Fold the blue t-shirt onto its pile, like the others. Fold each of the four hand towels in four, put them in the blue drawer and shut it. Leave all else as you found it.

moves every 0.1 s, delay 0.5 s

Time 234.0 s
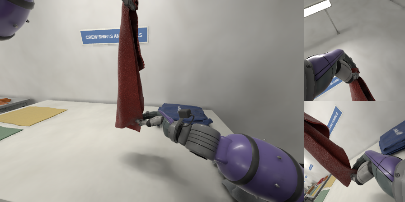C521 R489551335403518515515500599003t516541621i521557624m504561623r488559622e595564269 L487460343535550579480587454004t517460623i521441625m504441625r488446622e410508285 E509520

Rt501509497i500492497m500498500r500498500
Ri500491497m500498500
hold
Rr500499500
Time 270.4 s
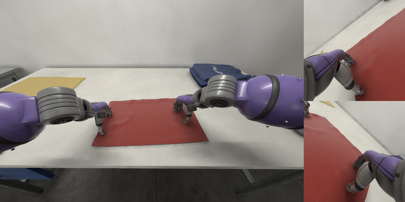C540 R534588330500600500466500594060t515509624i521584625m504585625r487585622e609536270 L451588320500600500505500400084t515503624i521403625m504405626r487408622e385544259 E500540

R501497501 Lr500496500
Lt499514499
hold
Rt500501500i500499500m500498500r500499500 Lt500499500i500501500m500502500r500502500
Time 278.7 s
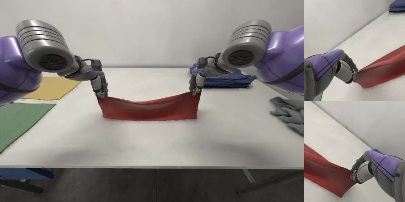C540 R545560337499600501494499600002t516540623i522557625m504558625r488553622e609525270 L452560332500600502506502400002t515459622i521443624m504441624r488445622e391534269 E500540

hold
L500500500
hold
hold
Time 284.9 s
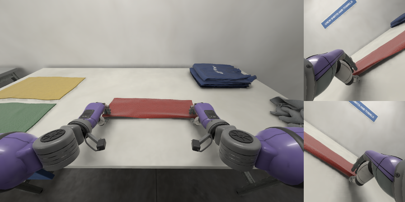C540 R546586326500584555500445584018t515531624i521563625m504563625r488563621e618546255 L451586326500584554500554416019t515471625i521436626m504436625r488436622e381551248 E500540

R505481502490496499500t500494500i500506500m500506500r500506500 L503481502490508501500t500506500i500494500m500495500r500494500e496479501
R505481502490496500500t500498500i500502500m500502500r500502500 L503481502490508501500t500502500i500498500m500498500r500498500
R505482502490496500500t500494500i500505500m500506500r500506500 L503481502490508500500t500506500i500494500m500494500r500494500
R506482502490496500500t500498500i500501500m500502500r500502500 L504482503490508500500t500502500i500499500m500498500r500499500
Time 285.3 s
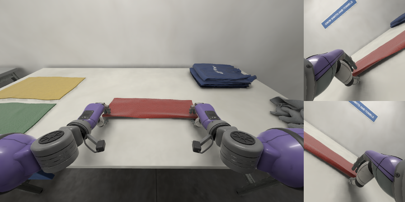C540 R546586325500584554500446584027t515526624i521568625m504568625r488568621e618546255 L451586325500584554500554416027t515474624i521432625m504432625r487432622e381551248 E500540

R509485502493496500500t500496500i500504500m500504500r500504500 L509487504493511502500t500504500i500496500m500496500r500496500
R513490502495497499500i500502500m500501500r500501500 L514493506496515504500t500502500i500499500m500498500r500499500
R516492502497497499500t500497500i500503500m500502500r500502500 L516496507498517504500t500503500i500497500m500497500r500497500
R517492503497497500500m500502500r500502500 L516496507498517504500
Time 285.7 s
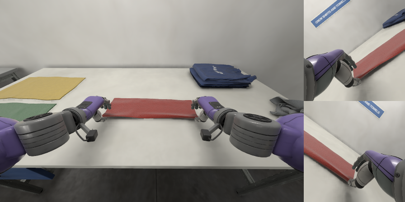C540 R548578325498591541495459591036t515521624i521573625m504573625r488573622e620538252 L452578325504591540488541409036t515479624i521427625m504428625r487427622e380542248 E500540

R516492502497497500500 L516496507498516504500
R516493502497497499500t500498500i500501500 L516496507498516504500t500502500i500499500m500499500r500499500
R516492502497497499500t500499500r500501500 L516497507498517504500t500501500
R516492502497497499500t500498500i500501500m500501500r500501500 L516496507498517504500t500501500i500499500m500499500r500499500
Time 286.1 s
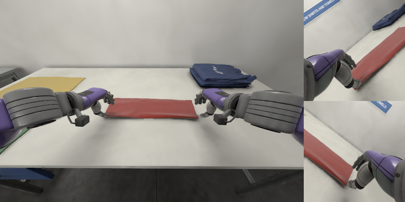C540 R552573326497595532490468594043t515518624i521576625m504576625r487577622e622534249 L456574327507595531474532409043t515482624i521424625m504424625r487423622e381540251 E500540

R516493502497496499500i500501500 L517496507498517504500i500499500r500499500e510494518
R516493502497496500500i500501500r500501500 L517496507498516504500t500501500i500498500m500499500r500498500
R517492503497497500500i500501500r500501500 L517496507498517504500i500499500r500499500
R516493503497497499500t500499500i500501500m500501500r500501500 L516496507498517504500t500502500i500499500m500499500r500499500
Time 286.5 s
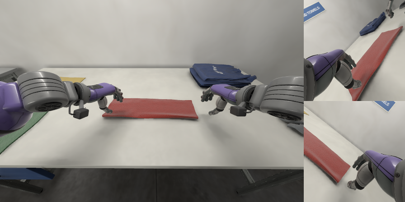C540 R560570326496596527485472595047t515516624i521578625m504578625r487578622e624532241 L464572330508596526448526419047t515484624i521422625m504422625r487422622e384540258 E500540

R516493502497497499500i500501500r500501500 L516496507499516504500
R516492502497497499500i500502500m500502500r500501500 L516496507499516504500i500499500m500499500r500499500
R516492502496497499500i500501500r500501500 L517496507498517505500
R516493502496497499500t500499500i500501500r500501500 L517496507498517505500t500501500i500499500m500498500r500498500
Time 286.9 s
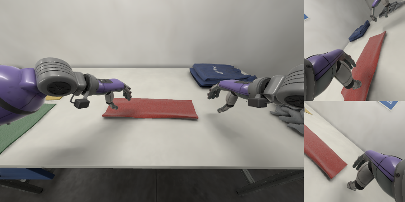C540 R566566327495597523480477595049t515514624i521579625m504579625r487579622e625531237 L471570333508597521428520434049t515485624i521421625m504421625r487420622e389538266 E500540

R516493502497497499500r500501500 L517496507498517504500i500499500r500499500
R516492502497497499500t500498500i500501500m500501500r500502500 L516496507498516504500t500502500i500498500r500499500
R516492502497497500500r500501500 L516496507498516504500i500499500e524494520
R516493503497497500500i500502500r500501500 L517497507498516504500i500499500m500499500r500499500e525493519
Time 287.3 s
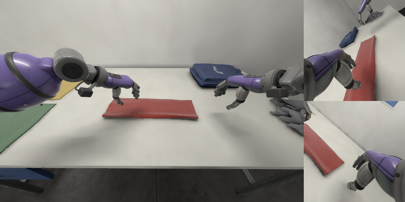C540 R573563328496598518475481595052t515514624i521580625m504580625r487580622e626531236 L478569335507598517413514453051t515487624i521420625m504420625r487420622e396537275 E500540

R516493502497497499500i500501500 L517497507498516504500
R514493502497497499500 L516496506498515504500
R509496501 L510497504499510503500
hold
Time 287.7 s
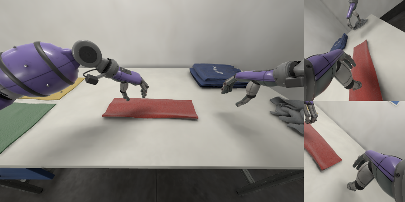C540 R580560329496599513470487595054t514513624i521581625m504581625r487582621e626530236 L485567338504599512403506476054t514488624i521419625m504418625r487418622e406535284 E500540

hold
hold
L491505505t501499500m500501500r500501500
L483510511
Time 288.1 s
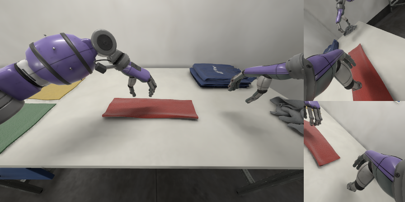C540 R586557329496600508466491594055t514512624i521582625m504582625r487582621e625529236 L492565341501600509400501499055t514488624i521418625m504418625r487418622e416533290 E500540

L478512513501500499500t501495500i500503500
L478511513t500498500i500502500m500502500r500502500
L478511513t500497500i500502500
L479511513t500493499i500504499m500504499r500502500
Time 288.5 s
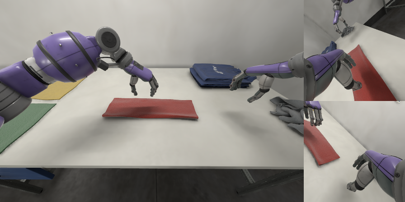C540 R587557329497600508466491594055t514512624i521582625m504582625r487582621e625530237 L492565341500600509400500500055t514488624i521418625m504418625r487418622e416533291 E500540

L479511513t500499500i500501500m500501500
L479511513t500495500i500504500m500502500r500502500
L479511513501500500500t500502500i500500501
L479511513t500501500i500501500m500502500r500502500e499501499
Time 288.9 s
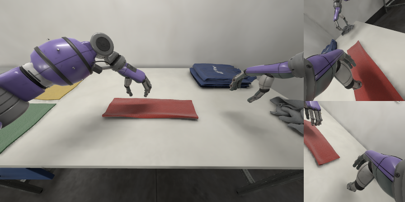C540 R587557329497600508466491594055t514512624i521582625m504582625r487582621e625530236 L483570346501600509400501500051t515485624i521420625m504419625r487419622e414537289 E500540

L479511513r500502500
L481510512501500499500
L487511509
L493511505
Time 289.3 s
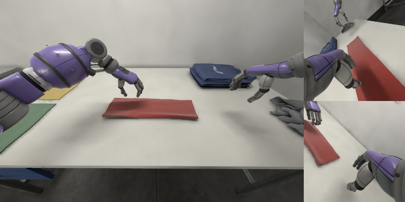C540 R587557329497600508466491594055t514512624i521582625m504582625r487582621e625530236 L474575352501600510400501500044t515481624i521423625m504422625r487421622e413539288 E500540

L497510503
L497510502
L497510502
L497511502
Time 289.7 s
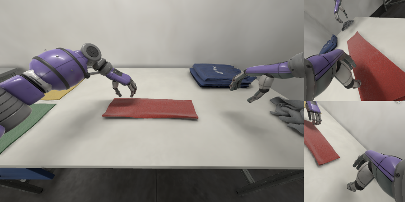C540 R587557329497600508466491594055t514512624i521582625m504582625r487582621e625530236 L466579357502599511400502500045t515483624i521423625m504423625r487423622e413540288 E500540

L498510503
L498509502
L498506501
hold
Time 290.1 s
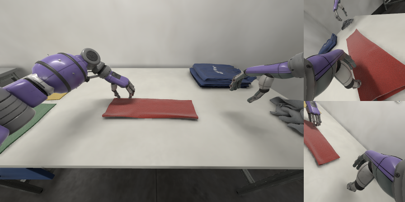C540 R587557329497600508466491594055t514512624i521582625m504582625r487582621e625530236 L463584359502599511400502500045t515483624i521423625m504423625r487423622e414543289 E500540

Li500501500
R500500501
Lt500498500i500502500m500503500r500502500
Lt500496500m500501500r500505500
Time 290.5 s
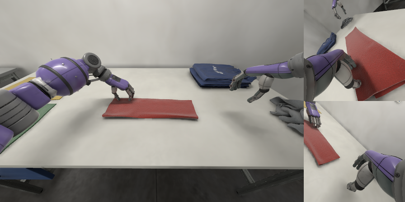C540 R587557329497600508466491594055t514512624i521582625m504582625r487582621e625530236 L463588359502599511400502501045t515483624i521423625m504423625r487423622e415544289 E500540

Lt500489499i500506500m500503500
R500500500 Lt501483497i500509499m500504499r500504500
Lt501484497i500510499m500505499r500503500
Lt501489497i500508498m500506499r500504500
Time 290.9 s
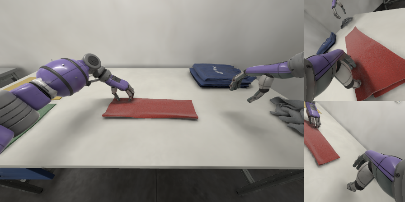C540 R587557329497600508466491594055t514512624i521582625m504582625r487582621e625530237 L462588360502599511400502500044t515482624i521423625m504424625r487424622e415544289 E500540

Lt500496499r500505500
Lt500499501i500503500m500504500r500505500
Lt500499501i500503500
Lt500497500i500504500m500503500r500503500
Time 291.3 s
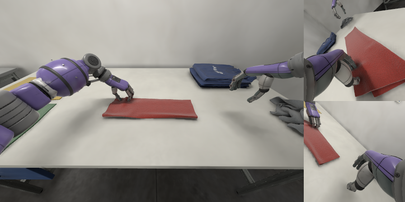C540 R587557329497600508466491594055t514512624i521582625m504582625r487582621e625530237 L462588360502599511400502500023t516468622i521431625m504428624r487429622e415544289 E500540

Lt500494498i500506499m500504499r500503500
Lr500503500
Lt500494498i500505499m500503499r500503500
Lt501495499i500504499m500503500
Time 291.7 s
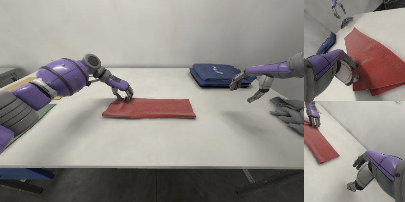C540 R587557329497600508466491594055t514512624i521582625m504582625r487582621e625530237 L462588360502599511400502500015t516464622i521434624m504433624r487434622e415544289 E500540

Li500504499r500502500
Lt500496499i499504499
Lt500495499i499505499m501503500r500502500
Li500506499
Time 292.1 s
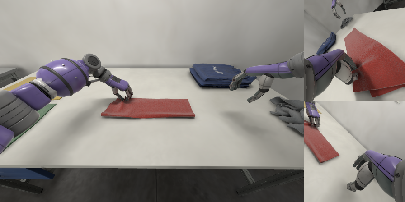C540 R587557329497600508466491594055t514512624i521582625m504582625r487582621e625530237 L462588360502599511400502500006t516459620i521439623m504437623r487438622e415544289 E500540

Li500506499
Lt501493498i500507499m500503500r500502500
Lm500503499r500502500
Li500507498m500504499r500502500
Lt501491497i500508498r500502500
Lm500504499
hold
Lt500490496i499508497m500504499r500502500
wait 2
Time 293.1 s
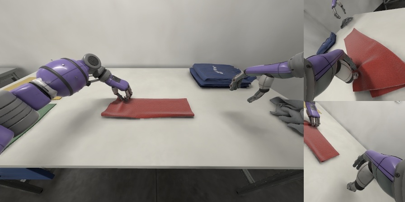C540 R587557329497600508466491594055t514512624i521582625m504582625r487582621e625530237 L462588360502599511400502500003t516459622i521441625m504441624r487443622e415544289 E500540

Li500508497
L500499500
L500494498
L500490496
L500487495
L500487495
L500487496
L500488495e494491498
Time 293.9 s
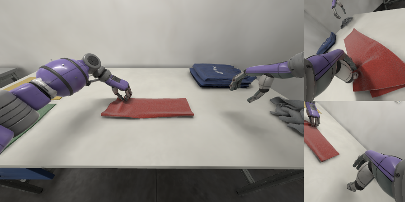C540 R587557329497600508466491594055t514512624i521582625m504582625r487582621e625530237 L462587359502599511400502500002t516458622i521441625m504442625r487446622e414544288 E500540

L500490493
L499492490499500500500
L498492490
L499493490
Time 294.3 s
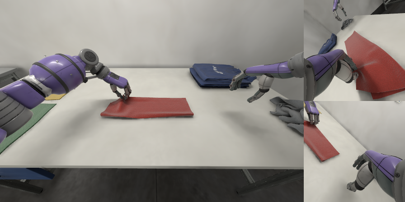C540 R587557329497600508466491594055t514512624i521582625m504582625r487582621e625530237 L462582357502599511400502500002t516458622i521441625m504442625r487446622e412542288 E500540

L499493491
L499493490
L498493490
L498494490
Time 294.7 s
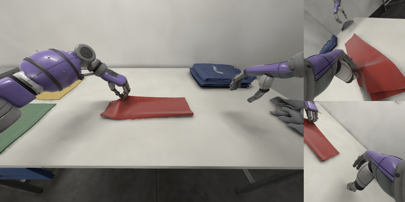C540 R587557329497600508466491594055t514512624i521582625m504582625r487582621e625529237 L462578354502599510400502500002t516458622i521441625m504442625r487446622e409539286 E500540

L499497491
L499500491
L499502491
L499502491
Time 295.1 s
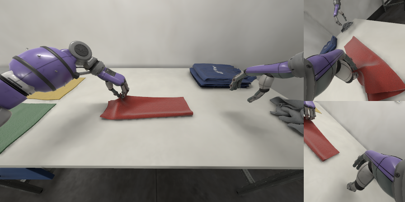C540 R587557329497600508466491594055t514512624i521582625m504582625r487582621e625529237 L461575349502599510400502500002t516458622i521441625m504442625r487446622e405539283 E500540

L499502491
L499503494
L499506499
L500508504
